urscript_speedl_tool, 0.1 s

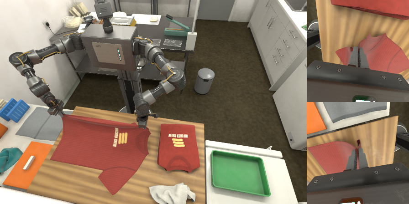R -720 985 647, -1 100 -1, 18 1 98, 8. L -92 985 534, 0 100 -1, -18 -1 -98, 4. Base. Camera 1143, -2 79 61, 100 3 0

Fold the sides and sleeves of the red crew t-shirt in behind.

speedl(in_tool([0.000, 0.001, -0.102, 0.00, 0.00, 0.00]), a=5) # right
rq_move(237) # right
speedl(in_tool([0.009, -0.004, -0.114, -0.14, -0.04, 0.00]), a=5) # left
rq_move(255) # left
set_base([0.000, 0.000, 0.00])
